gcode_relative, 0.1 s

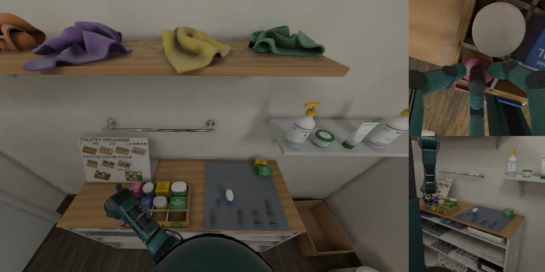R 286 424 80, 2 2 -100, -5 -100 -2, 31, tips 0 -23 153, 22 13 152, -20 12 152. Base. Head 8 44. Camera 111 12 845, 71 10 -69, 14 -99 0

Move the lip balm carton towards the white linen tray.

G91 G1 X0.0 Y0.0 Z13.4 A0.0 B0.0 C0.0 S31.9
